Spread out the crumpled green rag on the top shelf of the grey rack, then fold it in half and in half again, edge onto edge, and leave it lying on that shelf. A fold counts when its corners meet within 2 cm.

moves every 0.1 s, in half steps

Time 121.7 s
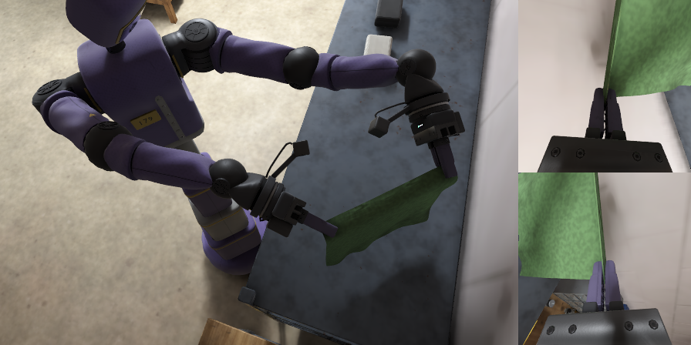C565 R517638286587527459514406469002e421625325 L565638307522534408486594531002e507642376

hold
hold
hold
hold
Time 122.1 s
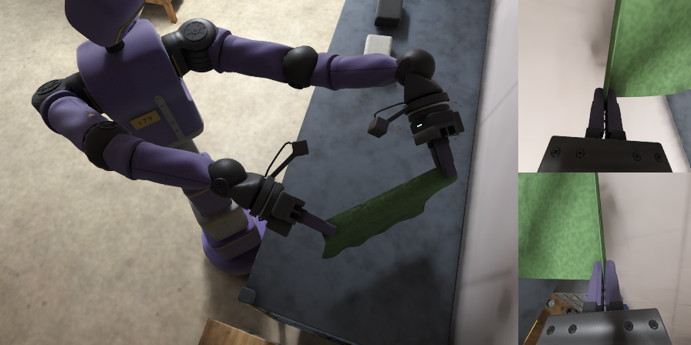C565 R517638286587527459514406469002e421626325 L565638307522534409486594532002e507642376

hold
hold
hold
hold
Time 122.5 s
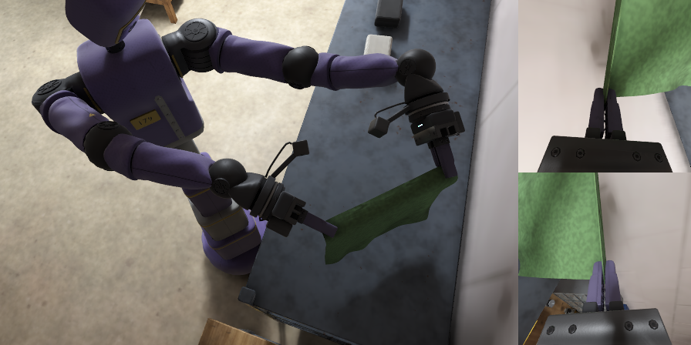C565 R517638286587527459514406469002e421626325 L565638307522534409486594532002e507642376

hold
hold
hold
hold
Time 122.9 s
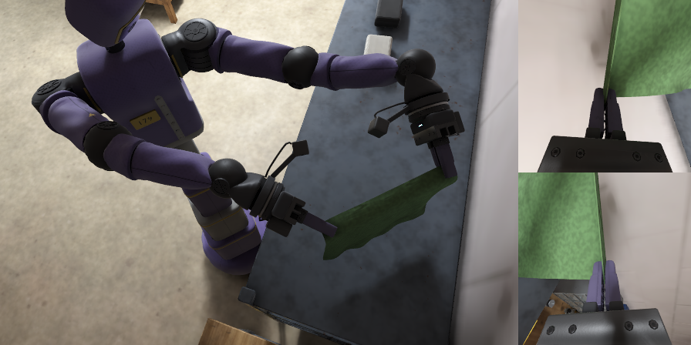C565 R517638286587527459514406469002e421626325 L565638307522534409486594532002e507642376

hold
hold
hold
hold
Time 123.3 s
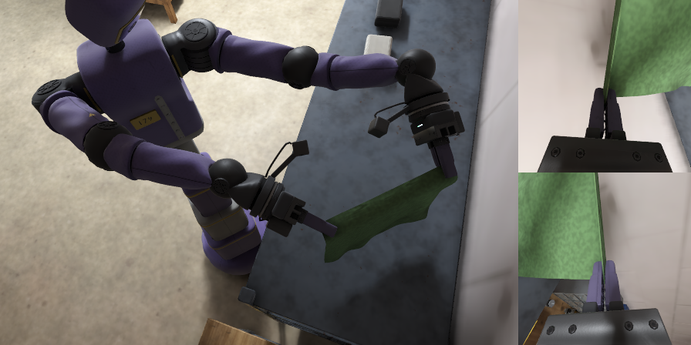C565 R517638286587527459514406469002e421626325 L565638307522534409486594532002e507642376

hold
hold
hold
hold
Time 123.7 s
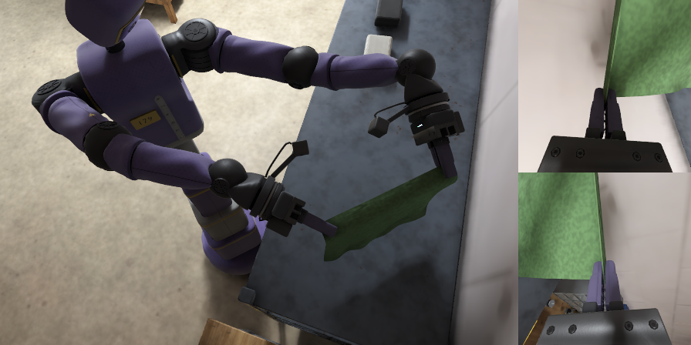C565 R517638286587527459514406469002e421626325 L565638307522534409486594532002e507642376

hold
hold
hold
hold
